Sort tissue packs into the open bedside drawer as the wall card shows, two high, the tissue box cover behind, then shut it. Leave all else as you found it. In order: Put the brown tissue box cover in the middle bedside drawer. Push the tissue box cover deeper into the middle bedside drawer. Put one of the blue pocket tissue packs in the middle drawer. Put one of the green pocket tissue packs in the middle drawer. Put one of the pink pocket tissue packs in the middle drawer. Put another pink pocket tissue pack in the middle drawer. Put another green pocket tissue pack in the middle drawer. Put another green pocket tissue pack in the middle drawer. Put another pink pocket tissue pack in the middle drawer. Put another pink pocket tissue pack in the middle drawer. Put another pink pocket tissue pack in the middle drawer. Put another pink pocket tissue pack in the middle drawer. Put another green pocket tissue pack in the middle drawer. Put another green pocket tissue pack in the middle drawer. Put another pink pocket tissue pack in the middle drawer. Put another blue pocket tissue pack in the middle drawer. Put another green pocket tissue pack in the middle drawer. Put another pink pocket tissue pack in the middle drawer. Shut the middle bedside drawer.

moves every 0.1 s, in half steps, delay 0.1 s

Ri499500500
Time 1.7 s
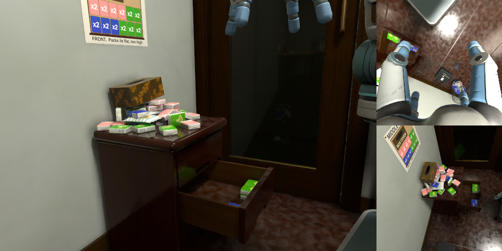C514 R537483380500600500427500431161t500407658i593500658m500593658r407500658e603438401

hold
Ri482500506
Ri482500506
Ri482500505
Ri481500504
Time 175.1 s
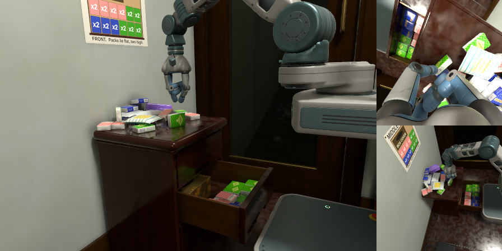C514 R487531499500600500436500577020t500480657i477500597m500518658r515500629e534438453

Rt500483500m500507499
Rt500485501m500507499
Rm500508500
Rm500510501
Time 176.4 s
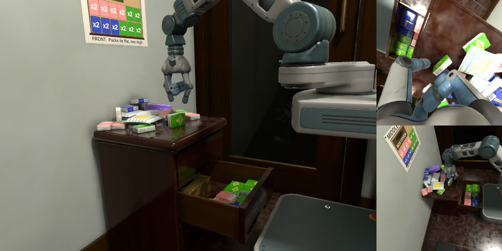C514 R486532499500600500436500577063t500459657i477500597m500541657r515500629e534439453

R494560499
R498558500
R502544496
R512524485
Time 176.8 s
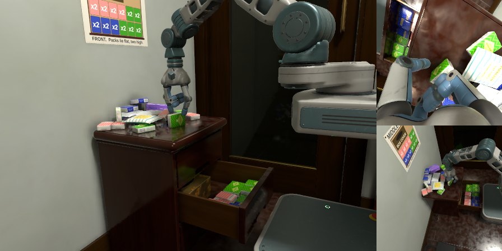C514 R485544499500600500436500577063t500459657i477500597m500541657r515500629e531443455

R519510478e512500481
R521502474
R521502472
R521498476
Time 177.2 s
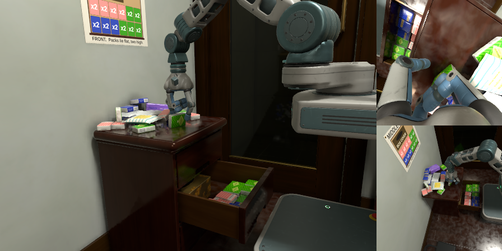C514 R489547495499600500436499577063t500459657i477500597m500541657r515500629e532443452

R517488480
R507466493
R498448502
R495450507
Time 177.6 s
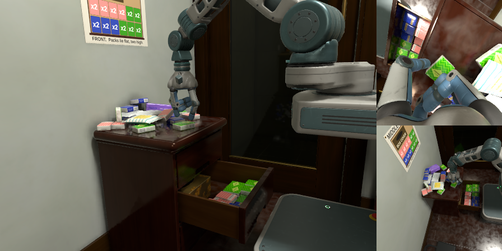C514 R492544491499600501436499577063t500459657i477500597m500541657r515500629e536440448

R495462505
R498480504
hold
hold
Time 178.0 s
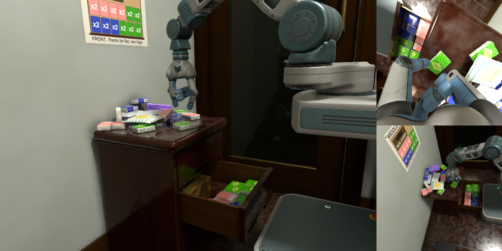C514 R491536492499600501436499577063t500459657i477500597m500541657r515500629e537437447

R500512502
R500528502
R500550502
R500562502500500498500
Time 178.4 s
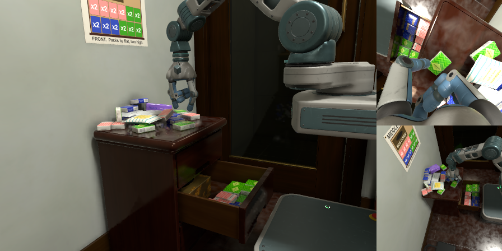C514 R491538493500600500436499577063t500459657i477500597m500541657r515500629e536438448

R502564502
R500554500500500500500
R500540500
R500528500
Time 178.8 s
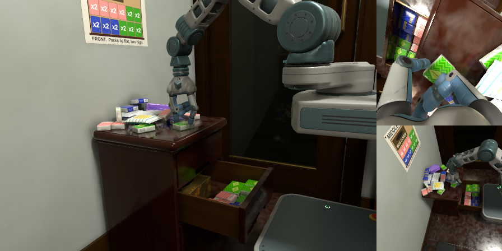C514 R491551493501600500437500577063t500459657i477500597m500541657r515500629e532443452

R502516500
hold
R500500500
hold
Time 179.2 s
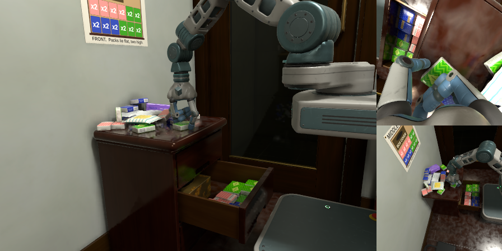C514 R491555493500600500437500577063t500459657i477500597m500541657r515500629e531445453

hold
Rt500515500m500492501
hold
Rm500491501
Rm500490500
Rm500489499
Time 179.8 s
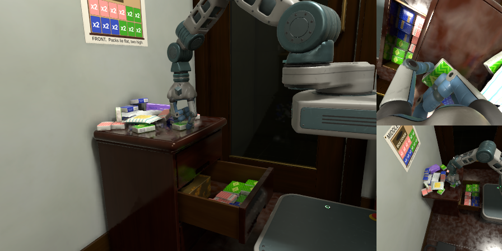C514 R491555493500600500437500577044t500472658i477500597m500535659r515500629e531445453

Rm500488498
hold
Rm500492498
Rm500493498
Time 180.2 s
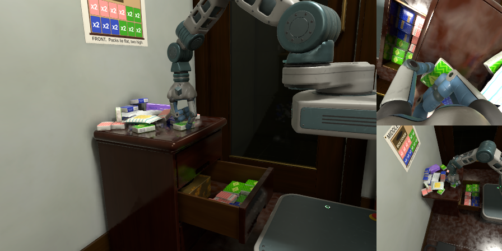C514 R491555493500600500437500577035t500473658i477500597m500526658r515500629e531445453

hold
hold
R500486500m500495499
R502470500e512492487
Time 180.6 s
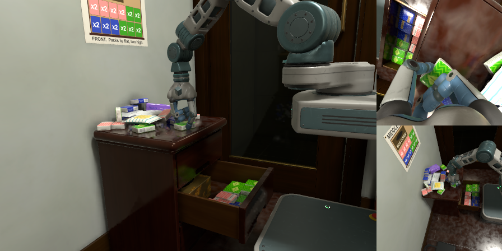C514 R491555493500600500437500577032t500472658i477500597m500523658r515500629e531445453

R509450495
R515440490
R517448490
R515466492
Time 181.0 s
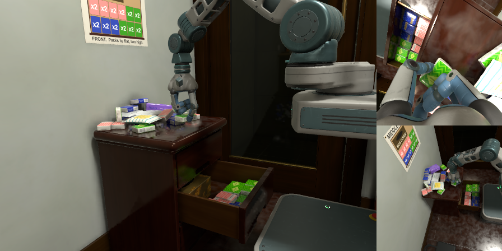C514 R493546492500600500436500577031t500472658i477500597m500522658r515500629e535441449

R509484495
R504494498
hold
hold
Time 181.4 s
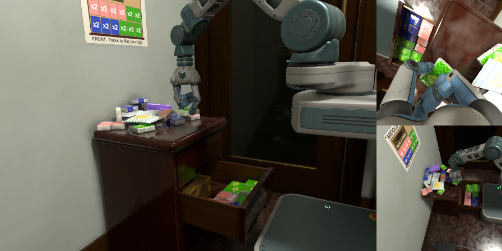C514 R495541491500600500436500577031t500472658i477500597m500522658r515500629e538438447

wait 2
R512500499500494500500
R526500499500486500500
R546500500500476500500
R561500499500468500500
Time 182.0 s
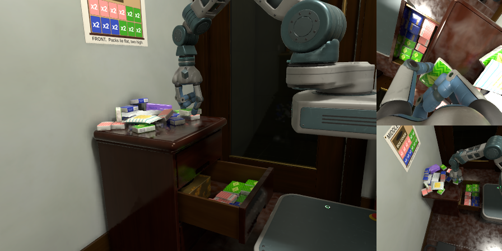C514 R497541491500600500433500574031t500472658i477500597m500522658r515500629e539437447

R568498500500464500500
R568500500500464500500
R568502500500464500500
R566504500500462498500
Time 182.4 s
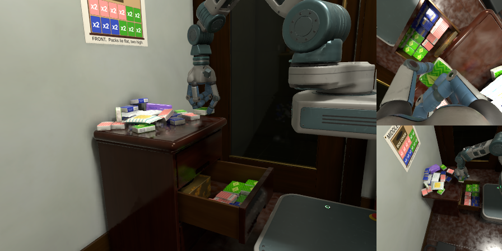C514 R511541491499600500417499555031t500472658i477500597m500522658r515500629e546432445

R563508499500462498500
R556512501500464498500
R552518502500464500500
R548524504500464500500e519508506
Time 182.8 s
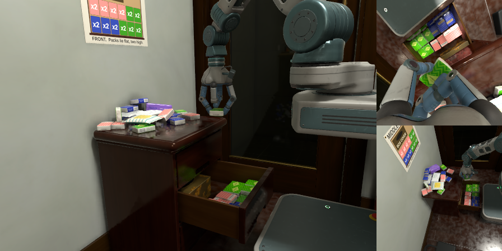C514 R524543491500600501405499531031t500472658i477500597m500522658r515500629e552430444

R542528505500464498500
R536532504500462498500
R532538506500462500500
R530544506500464500500
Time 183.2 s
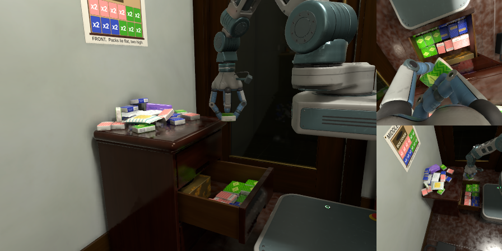C514 R533549492500600500400500504031t500472658i477500597m500522658r515500629e556432447

R524548505500464500500
R517552506502462500500
R511558507502462500500
R507562507500464500500
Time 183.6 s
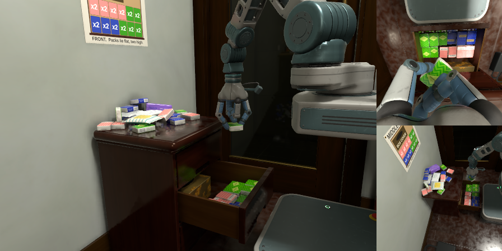C514 R538559493499600500403499477031t500472658i477500597m500522658r515500629e556436453

R505566509500464500500e492546535
R503568510502464500500
R501568508502462500500
R501568508502462500500
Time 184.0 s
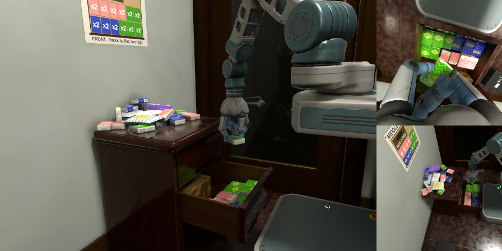C514 R539573495499600500413499451031t500472658i477500597m500522658r515500629e553445461

R503568508502464500500
R503570508502464500500
R501570510502464500500
R501570508500464500500
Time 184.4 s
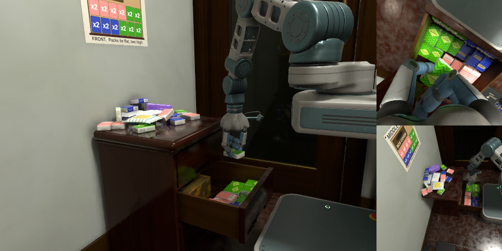C514 R540588496499600500429500429031t500472658i477500597m500522658r515500629e551457469

R497578510500470500500
R491586511502476502500
R489586509
R489580507502496500500
